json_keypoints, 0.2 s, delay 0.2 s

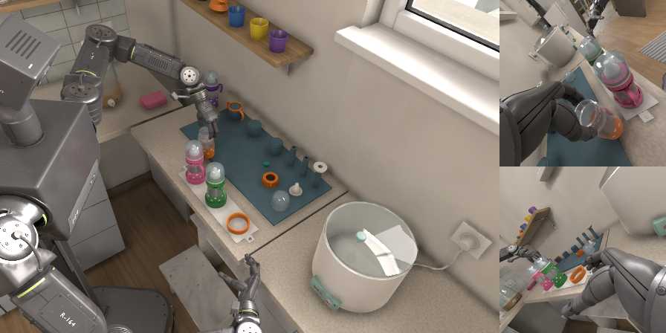R 498 -46 91, -64 76 -13, 76 65 0, 76, tips 13 -5 105, 18 83 105, 3 84 105, -10 84 102, -24 84 88. L 361 441 141, -1 1 -100, -72 70 1, 40, tips 13 -13 105, 20 -67 106, 5 -65 105, -8 -35 48, -18 -34 43. Base. Camera 516 -572 1028, 0 70 -72, 100 5 5
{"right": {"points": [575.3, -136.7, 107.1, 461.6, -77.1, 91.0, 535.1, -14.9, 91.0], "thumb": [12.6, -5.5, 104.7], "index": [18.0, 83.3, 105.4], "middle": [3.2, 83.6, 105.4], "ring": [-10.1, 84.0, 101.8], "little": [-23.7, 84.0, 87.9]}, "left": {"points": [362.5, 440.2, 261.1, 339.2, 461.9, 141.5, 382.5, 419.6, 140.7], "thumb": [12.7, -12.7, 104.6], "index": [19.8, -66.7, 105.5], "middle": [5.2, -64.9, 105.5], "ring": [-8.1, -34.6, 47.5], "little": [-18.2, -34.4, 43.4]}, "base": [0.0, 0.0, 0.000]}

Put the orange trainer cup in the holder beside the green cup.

{"right": {"points": [575.3, -136.9, 107.0, 461.7, -77.3, 91.0, 535.1, -15.1, 91.0], "thumb": [12.7, -5.7, 104.9], "middle": [3.3, 84.2, 105.3], "ring": [-10.1, 83.7, 101.8], "little": [-23.6, 84.3, 87.7]}, "left": {"points": [455.4, 369.9, 264.2, 438.5, 386.5, 144.4, 471.3, 354.6, 144.1], "thumb": [14.3, -30.9, 100.8], "index": [18.8, -56.4, 104.3], "middle": [5.2, -55.4, 103.2], "ring": [-8.1, -34.7, 47.3], "little": [-18.2, -35.4, 42.4]}}
